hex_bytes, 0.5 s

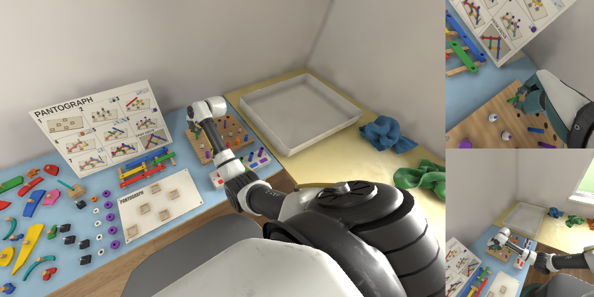R -117 624 533, 0 100 0, -79 0 61, 0, tips 15 35 125, 16 57 126, 6 44 74, -10 40 66, -21 39 60. Base. Head -29 54. Camera 702, 1 82 57, 100 -1 0

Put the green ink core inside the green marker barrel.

8017FB7638038067C7FF881084E7EB8077CF7ED80180A7CA8017FD7C37FE8077C7800800800800800
